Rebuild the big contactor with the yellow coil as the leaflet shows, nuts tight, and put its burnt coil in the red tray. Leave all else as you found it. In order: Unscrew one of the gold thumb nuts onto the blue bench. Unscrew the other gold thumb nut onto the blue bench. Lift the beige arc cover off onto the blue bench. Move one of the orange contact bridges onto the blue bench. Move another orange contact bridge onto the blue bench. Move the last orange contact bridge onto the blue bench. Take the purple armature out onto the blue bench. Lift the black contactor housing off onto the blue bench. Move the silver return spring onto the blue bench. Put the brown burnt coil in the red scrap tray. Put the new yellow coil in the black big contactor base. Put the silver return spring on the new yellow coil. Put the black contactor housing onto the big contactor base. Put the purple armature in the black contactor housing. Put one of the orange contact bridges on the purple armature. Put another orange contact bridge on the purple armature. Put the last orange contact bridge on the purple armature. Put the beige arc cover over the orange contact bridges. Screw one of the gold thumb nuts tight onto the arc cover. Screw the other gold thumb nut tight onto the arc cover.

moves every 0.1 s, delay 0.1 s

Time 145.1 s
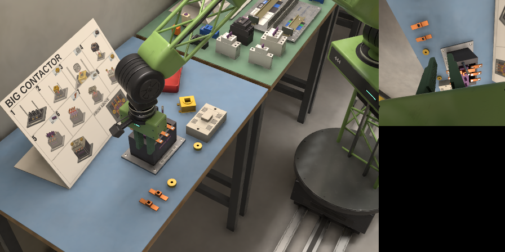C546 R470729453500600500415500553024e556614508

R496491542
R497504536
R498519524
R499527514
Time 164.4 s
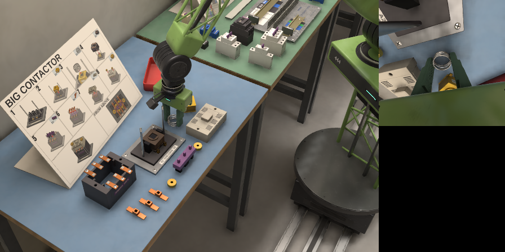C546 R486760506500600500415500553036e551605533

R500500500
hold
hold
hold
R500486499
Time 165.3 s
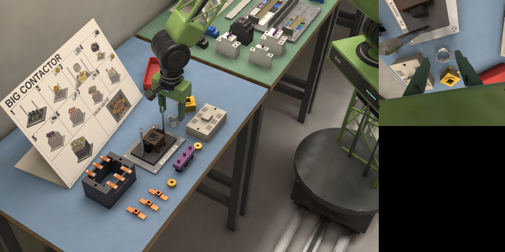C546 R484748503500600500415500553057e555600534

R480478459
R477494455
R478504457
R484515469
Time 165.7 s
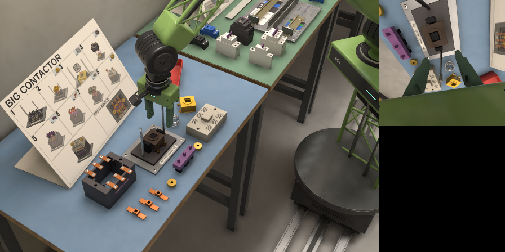C546 R477740488500600501415500553057e556602527

R490522481
R495521492
R499516497
R501507500
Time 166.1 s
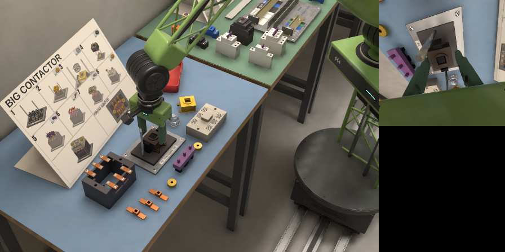C546 R472748479500600501415500553057e551611520

hold
hold
R500500500500500500480
hold
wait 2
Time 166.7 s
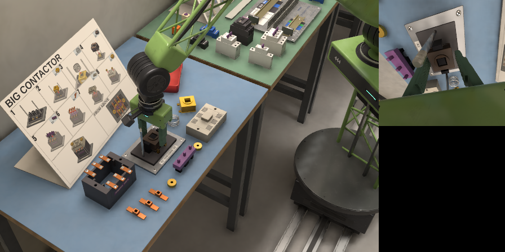C546 R472750479500600500415500553057e550612520

hold
hold
hold
hold
hold
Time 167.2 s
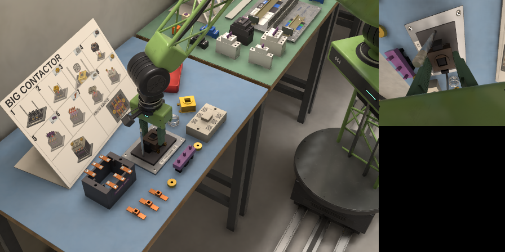C546 R472750479500600500415500553048e550612520

hold
hold
hold
R500489500
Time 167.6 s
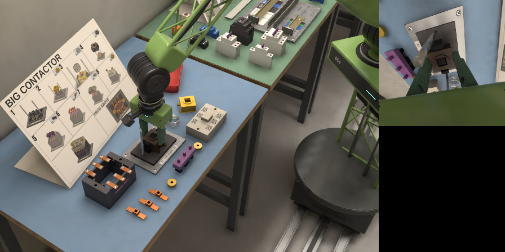C546 R472750479500600500415500553048e550612520

R500476500
R500461500
R500452501500501500500
R500448506500503500500
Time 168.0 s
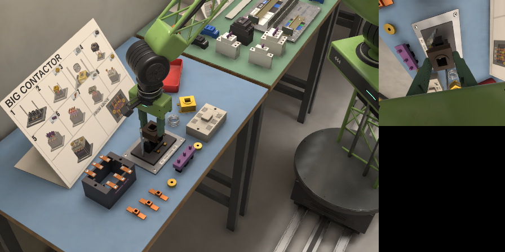C546 R472741479500600500415500553048e554608522

R501448514500507500500
R501456526500511500500
R501466537500515500500
R501479546500518500500
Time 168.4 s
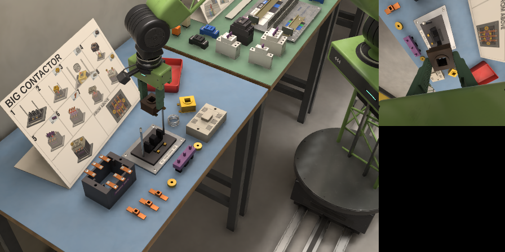C546 R472718487500600500423500564048e561597529

R502491551500521500500
R503501552500523500500
R502506552500525500500
R502512552500526499500
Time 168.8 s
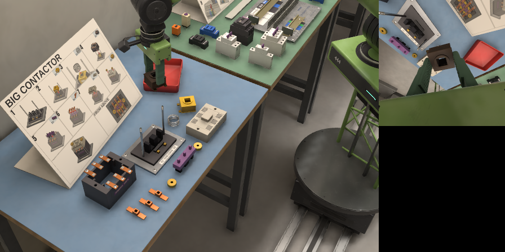C546 R474715509499600500447500585048e565589542

R502516551500526500500
R502519550500525500500
R502520549501524500500
R502523548501523500500
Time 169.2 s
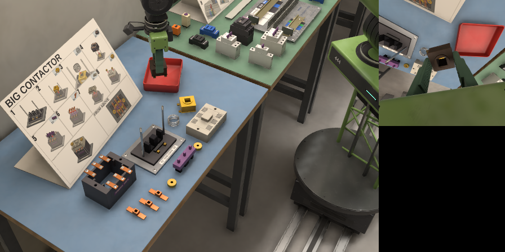C546 R474722530500600500483500599048e563588553

R502525546500521500500
R502527545500517500500
R502529543500513500500
R502527535500509500500
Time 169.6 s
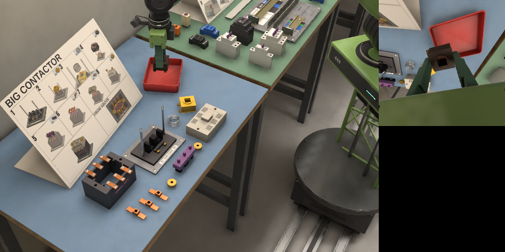C546 R475734550500600500512500599048e558590563

R501524528500505500500
R501517517501503500500
R501511508
R500505502
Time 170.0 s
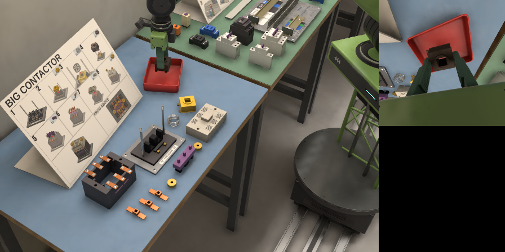C546 R476743561500600500520500598048e553593569

hold
R500499500
hold
hold
R500508500
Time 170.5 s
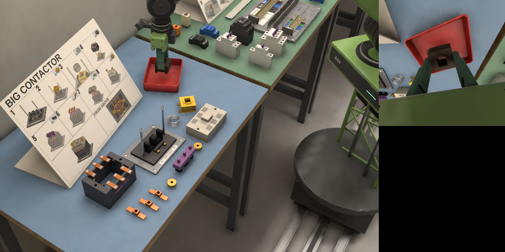C546 R476744561500600500520500598048e552594570

R500517500
R500522500
R500520500
R500516500
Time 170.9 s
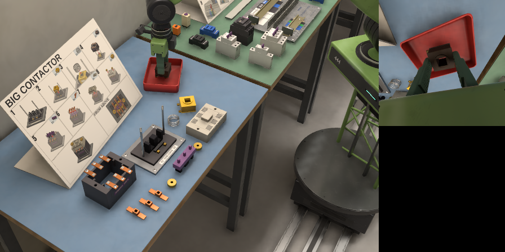C546 R476750561500600500520500598048e549597569

R500510500
R501503500
R501501500500500500510
R500501500
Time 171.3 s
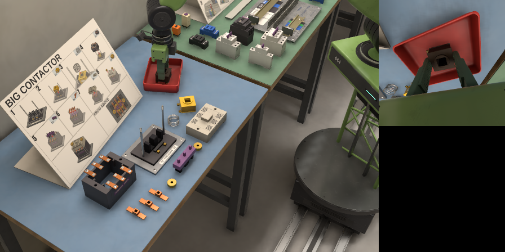C546 R476755561500600500520500598048e546600569

hold
hold
hold
hold
R501488499
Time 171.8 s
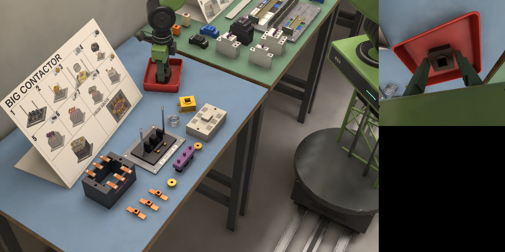C546 R476755561500600500520500598058e546600569

R502476496500502500500
R509471486500511500500
R515476474500520500500
R518483468500528500500
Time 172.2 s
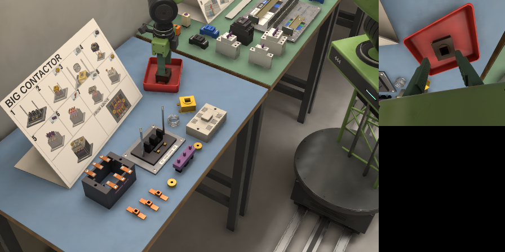C546 R478746557500600500530500595058e551595568

R518490469500533500500
R517497470499535500500
R518499469499536500500
R519501469500536500500
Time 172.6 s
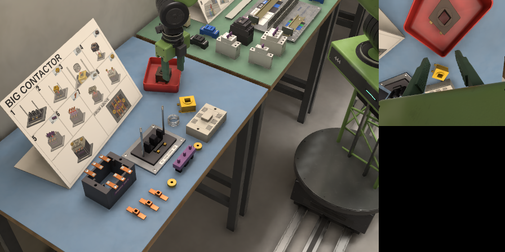C546 R486742543500600500571500570058e558590560

R519505467500535499500
R519508468500531500500
R517512470500525500500
R514514476500517500500
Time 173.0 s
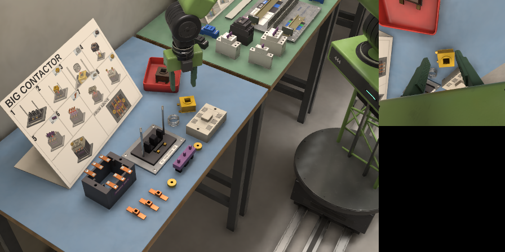C546 R493744531500600500595500533058e561589551

R508514486499508500500
R504509495
R501503499
R500501499500500500500
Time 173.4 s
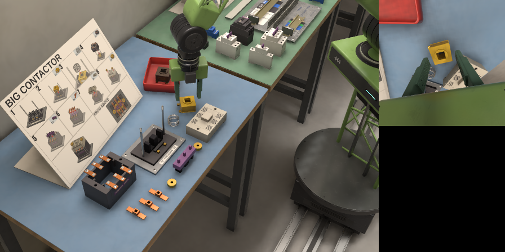C546 R497750524500600500598500517058e560592546

hold
hold
hold
R499502501
R498506501
